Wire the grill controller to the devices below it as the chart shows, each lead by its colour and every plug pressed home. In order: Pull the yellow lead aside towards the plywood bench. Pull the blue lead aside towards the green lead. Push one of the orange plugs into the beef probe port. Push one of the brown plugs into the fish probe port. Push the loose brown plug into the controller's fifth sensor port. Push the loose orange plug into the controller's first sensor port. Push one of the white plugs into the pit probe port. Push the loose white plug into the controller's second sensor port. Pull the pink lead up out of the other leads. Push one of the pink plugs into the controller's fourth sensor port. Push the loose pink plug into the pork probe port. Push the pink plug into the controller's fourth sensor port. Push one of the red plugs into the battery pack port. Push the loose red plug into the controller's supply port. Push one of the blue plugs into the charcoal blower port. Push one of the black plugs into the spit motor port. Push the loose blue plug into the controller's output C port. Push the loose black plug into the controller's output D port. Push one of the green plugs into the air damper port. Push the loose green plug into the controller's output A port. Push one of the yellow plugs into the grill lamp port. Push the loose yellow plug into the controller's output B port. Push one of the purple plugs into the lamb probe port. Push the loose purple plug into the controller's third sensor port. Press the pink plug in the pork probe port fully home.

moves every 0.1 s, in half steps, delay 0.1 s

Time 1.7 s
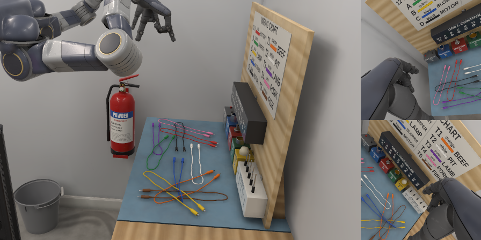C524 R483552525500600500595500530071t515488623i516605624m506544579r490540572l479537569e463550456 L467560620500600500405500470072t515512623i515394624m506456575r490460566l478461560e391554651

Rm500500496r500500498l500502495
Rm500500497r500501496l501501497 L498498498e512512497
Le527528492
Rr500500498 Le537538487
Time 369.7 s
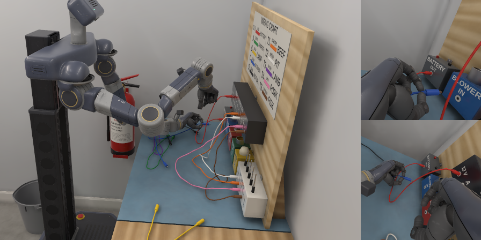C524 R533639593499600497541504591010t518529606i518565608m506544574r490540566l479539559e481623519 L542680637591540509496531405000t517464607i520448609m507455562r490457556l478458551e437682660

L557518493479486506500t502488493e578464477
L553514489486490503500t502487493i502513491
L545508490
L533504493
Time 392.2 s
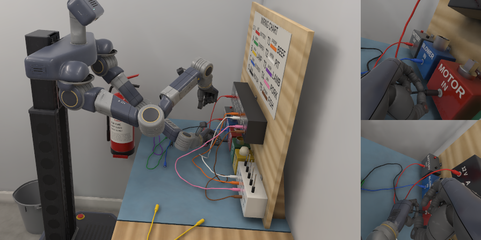C524 R533639593498600497542504591010t517529606i517565608m507544574r490541566l479540559e481624520 L560685604588545513505518402000t517463607i519448609m506455563r490457556l478458551e467661629

L508498501
L514498501
L516496499
L520496500
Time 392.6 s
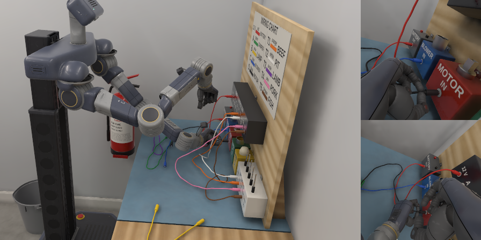C524 R533639593498600497542504591010t517529606i517565608m507544574r490541566l479540559e481624520 L561685604588545513505518402000t517463606i519447609m506455563r490457556l478458551e467661628

L522498500
L522500500
L518496498
hold
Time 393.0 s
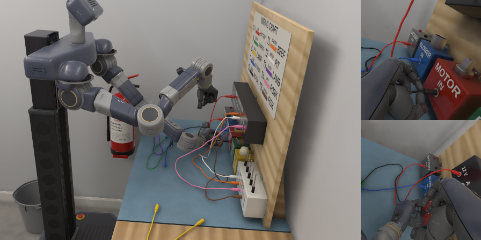C524 R533639593498600497542504591010t517529606i517565608m507544574r490541566l479540559e481624520 L562685604588545513506518402000t516463605i519446609m506455563r490457556l478458551e468659626

hold
L504496500t504482490i504520486
L494496501t504488494i503513491m500500502r500501502l500501501
L494496501500500500500t502499498i500500496m500502507r500502506l501501503
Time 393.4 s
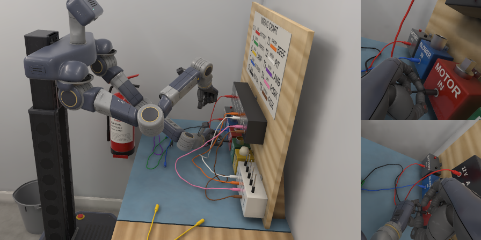C524 R533639593498600497542504591010t517529606i517565608m507544574r490541566l479540559e481624520 L562685604589545513505518402000t516463606i519446609m506455563r490457556l478458551e468659627

R496498502500500498500 L494496501t502507502i499490499m500502509r500501506l501502507
Lt502509501i499489499m500501504r500502508l501501505
L494496501i499490501m500500502r500501506
L486490505t500503500i499497500m500500502r500501505l500500502
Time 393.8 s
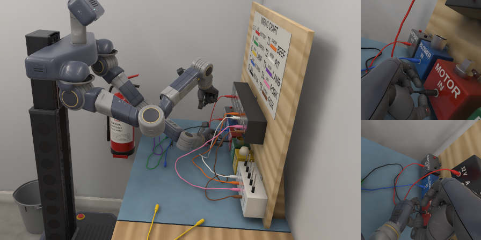C524 R533639593499600497542503591010t517529606i517565608m507544574r490541566l479540559e481624520 L562684604589545513505518402008t518469606i518437607m506457570r490459564l479460557e467660628

L473480506502500500500m500500504r499500504
L463466513513506495500r499500501l500500502e490526543
Re500494498 L452454522523514490500r500500499e480536564
L439438530532518485500l500501501e467544579
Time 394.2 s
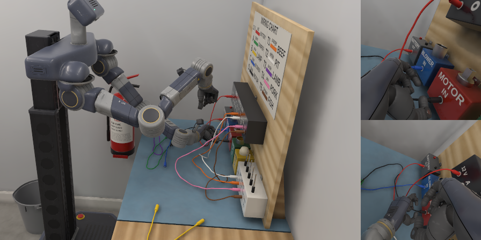C524 R533639593499600497542503591010t517529606i517565608m507544574r490541566l479540559e481624520 L556679606590542512502524403010t518471606i518435607m506457574r490460568l479460559e466664633

L428418536536520483500e458542586
L428406536534520483500r500500499e458534580
R498498500 L433398530530516485500e464522567
L437394524525514486500e473512552
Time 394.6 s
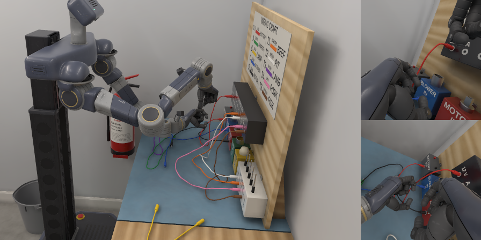C524 R533639594499600497542504591010t517529606i517565608m507544574r490541566l479540559e481623519 L541660613595530507492546412010t518471607i518435607m506457574r490460566l478461560e457673651

R496500496 L442390519523512488500e482506543
R484510480500506500500 L444388517521510490500e493498531
R467522463500514500500 L447386513519510490500t500501500i500499500e506492525
R453534443502524500500 L447384509517508492500e521484516
